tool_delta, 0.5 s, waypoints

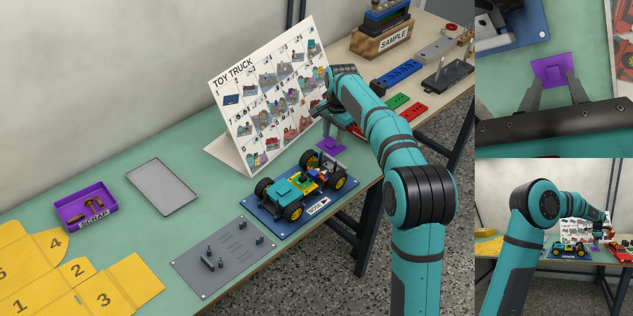R 292 1057 1185, 0 100 0, -65 0 76, 42. Camera 1098, -1 70 72, 100 1 0

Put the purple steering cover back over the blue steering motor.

R500501522500501499500
